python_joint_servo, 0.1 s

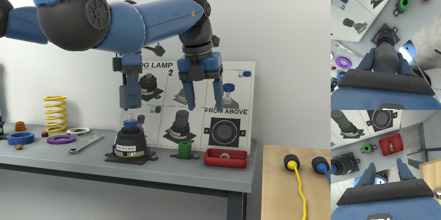R joints -1 10 94 0 -86 166, 566 -210 927, 31 1 -95, 24 -97 7, 60. L joints -26 23 77 0 -100 167, 527 1 926, 0 0 -100, -62 -79 0, 59. Torso joints 787. Camera -117 -590 1045, 79 58 -17, 59 -81 0
right.servo_j([-0.012, 0.173, 1.639, 0.002, -1.496, 2.904])
right.gripper.move(0.060)
left.servo_j([-0.446, 0.400, 1.344, 0.001, -1.742, 2.920])
left.gripper.move(0.059)
torso.move(0.787)

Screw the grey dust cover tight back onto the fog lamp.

right.servo_j([0.000, 0.170, 1.642, -0.001, -1.487, 2.917])
right.gripper.move(0.063)
left.servo_j([-0.446, 0.401, 1.337, -0.001, -1.738, 2.920])
left.gripper.move(0.049)
